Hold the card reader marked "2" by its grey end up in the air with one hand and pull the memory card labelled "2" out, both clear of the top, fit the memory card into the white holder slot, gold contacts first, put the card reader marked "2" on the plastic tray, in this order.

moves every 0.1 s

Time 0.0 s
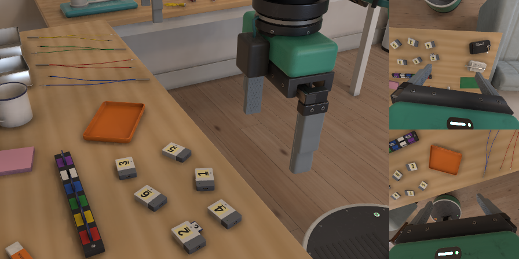C534 R476573473500600500470500595110e530531550 L523567346501600500530500405110e607524309

R501499500 L501499500500500500496
L500501502500498500500
L497505504501494501497
R501499501 L494509506502489502500
L492513507502484502497
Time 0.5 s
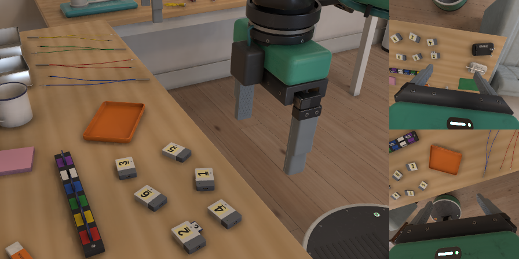C534 R476573474500600500470500595110e529531550 L521570347499600502541502409100e606526309

L490516509503482501500
L490516509504482501496
L491516509503482502500
L491516508503482502497
L491516508504482501500
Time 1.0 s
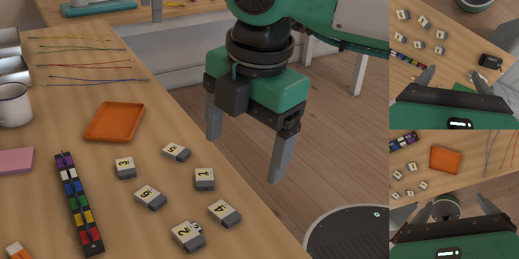C534 R476573474500600500470500595110e530531550 L515579352496600507570508429093e603530310

L491517508504482501496
L491518508504482501500e492506504
L492517508504482501497
L493517507504482500500
L493518507504483500496
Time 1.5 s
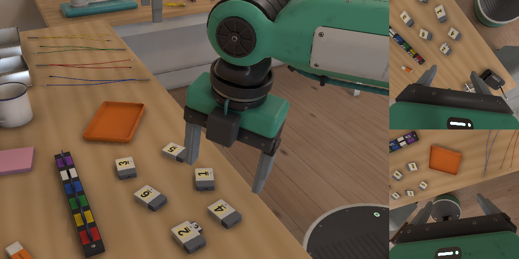C534 R476573474500600500470500595110e530531550 L510590356492599512590512458082e600533311

L492518507505483500500
L493518507505482500497
L494518506505482500500
L494518505505482500496
L494519505505482499500
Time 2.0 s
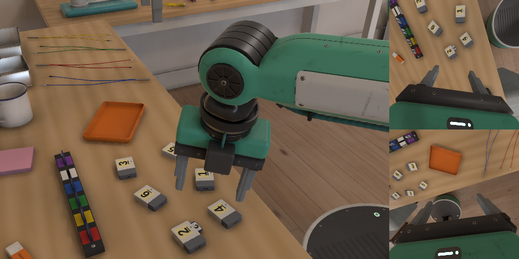C534 R476573474500600500470500595110e530531550 L506599359488598517598514488075e598539312

L495519505505482499497
L496519505505483499500
L496519504505483499496e495508503
L497520504505483499500
L497519504506483499500
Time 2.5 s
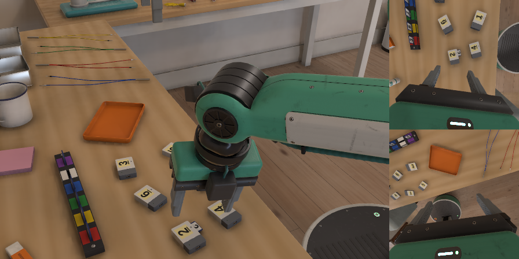C534 R476573474500600500470500595110e530531550 L503612362484596522596510526068e596544313

L498520503506483498500
L498520502506483498500
L498518502506484498500
L499516502505486498500
L500511501504489499500
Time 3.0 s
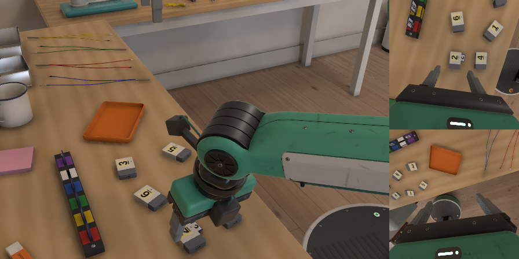C534 R476573474500600500470500595110e530531550 L501622363481594527584502553068e596550313

L501508501503492499500
L501505500502495499500
hold
hold
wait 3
L502498501
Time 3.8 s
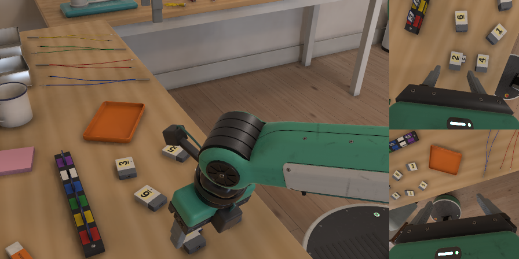C534 R476573474500600500470500595110e530531550 L501624363480594528581500558068e597552312

hold
L502498500
hold
hold
L501504500500500500495
L502510500499500500490
